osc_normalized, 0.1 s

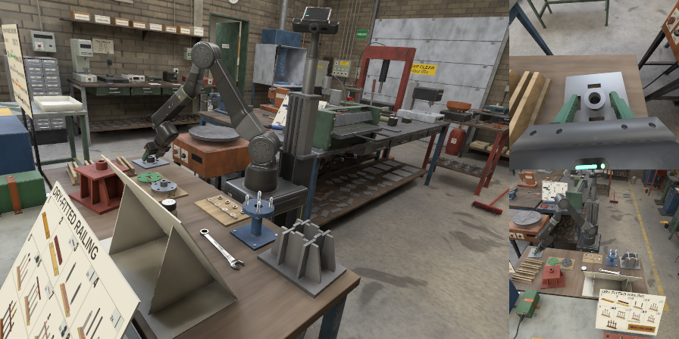R 343 -510 32, 10 -68 -72, -99 -14 0, 61. Base. Camera 911 882 548, -63 -69 -35, -76 65 9

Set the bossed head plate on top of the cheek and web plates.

[0.000, -0.008, -0.010, 0.000, 0.000, 0.000, -0.11, 0.000, 0.000, 0.000]
